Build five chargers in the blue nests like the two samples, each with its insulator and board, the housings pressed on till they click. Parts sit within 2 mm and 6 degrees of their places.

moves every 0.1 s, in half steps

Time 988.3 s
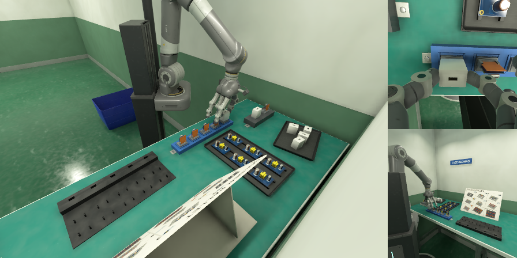C538 R536623441496600498423496436035t500470675i530596676m500529677r470595676e472497487

R500506500
R500510500
R500510500
R500510500
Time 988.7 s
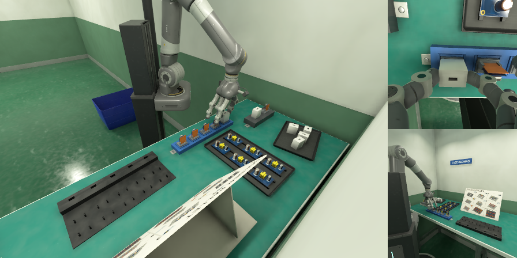C538 R536625441496600498423496436035t500471675i530596676m500529677r470595676e473497486

R500512500
R500516500
R498520501
R498522501
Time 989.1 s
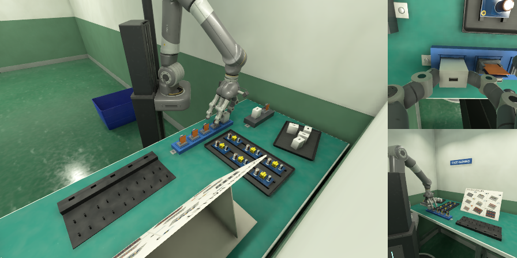C538 R536626441496600498423496436035t500471675i530596676m500529677r470595676e474497486

R502500499500500500500
R500500500
hold
hold
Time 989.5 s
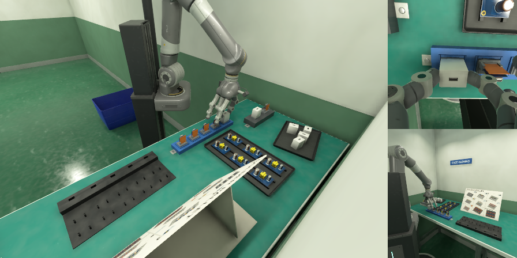C538 R536625441496600498423496436035t500471675i530596676m500529677r470595676e473497486

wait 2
Rt500522492i500499500m500465486
R500500500t500511497m500483495
R501498502t500499500i500501500m500500501
R501498502t500498500i500501500m500501500
